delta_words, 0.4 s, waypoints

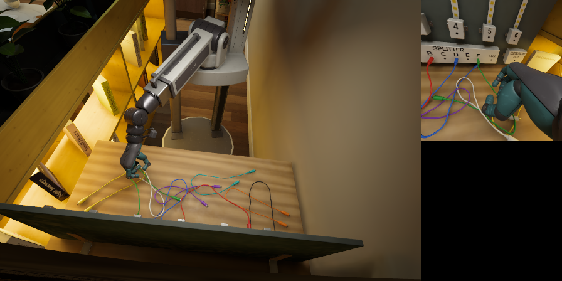R -203 789 383, 36 90 -25, -56 0 -83, 8, tips 17 29 104, 18 67 105, 7 37 87, -9 31 78, -18 32 71. Base. Camera 899, 8 81 58, 100 -9 0

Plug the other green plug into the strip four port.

R right 99 down 35 near 51 tipnear 1 ccw 17 tipright 2 close 1t500500499i499500499m500500500r500500499l500500500 B500500500
